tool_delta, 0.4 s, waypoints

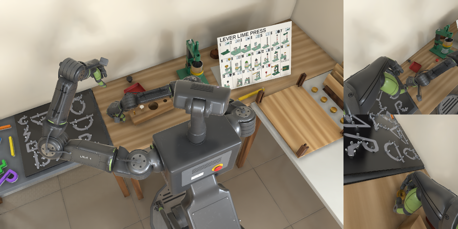R -323 1302 849, 0 100 0, -91 0 42, 15, tips 17 22 107, 18 61 108, 6 44 66, -10 41 59, -22 41 53. L -295 898 774, 25 97 5, 15 1 -99, 35, tips 16 -21 125, 21 -72 125, 5 -72 125, -13 -72 122, -27 -75 109. Base. Camera 1309, -2 83 56, 100 3 0

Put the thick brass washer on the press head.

R500500492499499499497t500501499i501496498m500500500r499501499l501499500 L500500500500500500501t500500500i500499500m500500500r500500500l500500500 B500499500
